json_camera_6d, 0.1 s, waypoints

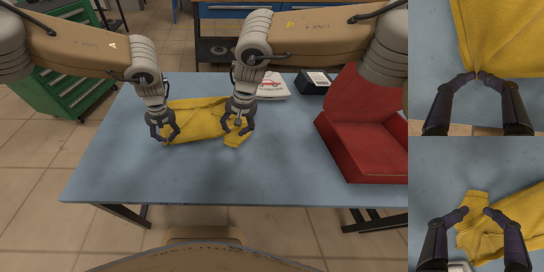R 108 -16 546, 0 61 79, -95 -25 19, 26, tips 0 -22 146, 0 21 147. L -136 11 571, 0 62 79, 98 -15 12, 1, tips 0 11 144, 0 -7 143. Base. Head 0 52. Camera 484, 0 -61 -79
{"right": {"position": [0.108, -0.016, 0.546], "rotation": [-0.313, 0.751, -0.581, -0.950, -0.246, 0.194], "gripper": 0.026, "thumb": [0.000, -0.022, 0.146], "index": [0.000, 0.021, 0.147]}, "left": {"position": [-0.136, 0.011, 0.571], "rotation": [-0.187, -0.774, 0.605, 0.982, -0.145, 0.118], "gripper": 0.001, "thumb": [0.000, 0.011, 0.144], "index": [0.000, -0.007, 0.143]}, "base": [0.000, 0.000, 0.000], "head": [-0.001, 0.907]}

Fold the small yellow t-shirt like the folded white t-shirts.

{"right": {"position": [0.106, 0.001, 0.555], "rotation": [-0.363, 0.734, -0.574, -0.932, -0.289, 0.219], "gripper": 0.026, "thumb": [0.000, -0.022, 0.146], "index": [0.000, 0.022, 0.147]}, "left": {"position": [-0.136, 0.011, 0.572], "rotation": [-0.187, -0.774, 0.605, 0.982, -0.145, 0.117], "gripper": 0.001, "thumb": [0.000, 0.004, 0.142], "index": [0.000, 0.002, 0.139]}, "base": [0.000, 0.000, 0.000], "head": [-0.006, 0.897]}
